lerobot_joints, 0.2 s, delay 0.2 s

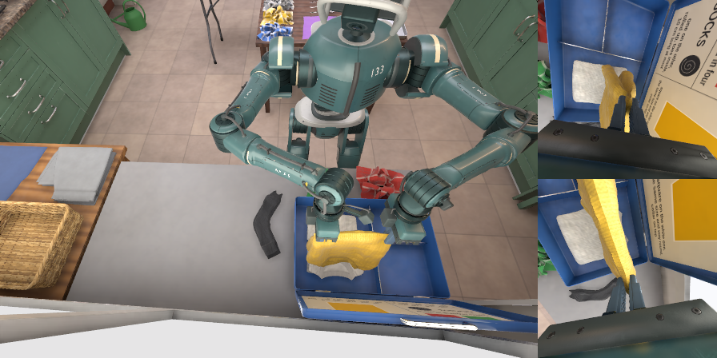R joints 97 24 -86 83 84 -92 -31, 553 -93 1077, 22 -1 -97, 97 -1 22, 7. L joints 101 24 -90 83 -92 88 149, 551 85 1078, 23 -1 -97, 97 0 23, 8. Torso joints 421. Base. Camera 722 -189 1725, -46 -7 -89, -6 100 -5
{"right_j1.pos": 97.5, "right_j2.pos": 23.9, "right_j3.pos": -85.7, "right_j4.pos": 82.7, "right_j5.pos": 84.4, "right_j6.pos": -92.0, "right_j7.pos": -30.9, "right_grip.pos": 7, "left_j1.pos": 100.7, "left_j2.pos": 23.7, "left_j3.pos": -90.1, "left_j4.pos": 83.0, "left_j5.pos": -91.7, "left_j6.pos": 88.1, "left_j7.pos": 149.5, "left_grip.pos": 8, "t1.pos": 421.0, "forward.pos": 0.0, "left.pos": 0.0, "turn_left.pos": 0.0}

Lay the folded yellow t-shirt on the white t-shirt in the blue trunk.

{"right_j1.pos": 95.9, "right_j2.pos": 24.1, "right_j3.pos": -86.8, "right_j4.pos": 82.0, "right_j5.pos": 78.7, "right_j6.pos": -87.0, "right_j7.pos": -31.3, "right_grip.pos": 7, "left_j1.pos": 99.3, "left_j2.pos": 23.1, "left_j3.pos": -91.5, "left_j4.pos": 82.0, "left_j5.pos": -97.3, "left_j6.pos": 83.1, "left_j7.pos": 149.5, "left_grip.pos": 7, "t1.pos": 421.0, "forward.pos": 0.0, "left.pos": -0.1, "turn_left.pos": 0.0}
